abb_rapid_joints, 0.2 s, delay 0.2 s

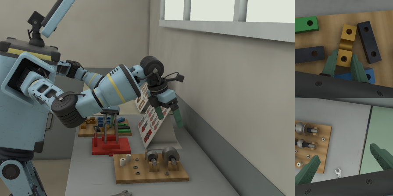R joints 70 69 -24 76 76 -99 -17, 491 -590 301, 38 10 -92, 26 -97 0, 110. L joints 88 55 -101 94 -68 63 -89, 410 251 33, -22 -44 -87, -89 45 -1, 28. Torso joints 500. Base. Camera 70 -1742 648, 27 94 -22, 96 -27 3
T_ROB_R: MoveAbsJ [69.7,68.9,-24.2,76.4,75.8,-98.6,-17.3], vmax, fine, tool0;
T_ROB_R: g_MoveTo 110.0;
T_ROB_L: MoveAbsJ [87.6,55.5,-101.2,94.2,-68.2,63.2,-88.9], vmax, fine, tool0;
T_ROB_L: g_MoveTo 27.9;
Set_torso [500.0];
Set_base [0.0,0.0,0.0];

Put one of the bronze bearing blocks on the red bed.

T_ROB_R: MoveAbsJ [69.7,69.0,-24.2,76.4,75.9,-98.6,-17.4], vmax, fine, tool0;
T_ROB_L: MoveAbsJ [88.8,55.5,-100.8,95.3,-68.1,64.8,-88.3], vmax, fine, tool0;
T_ROB_L: g_MoveTo 15.7;
Set_base [0.0,0.1,0.0];
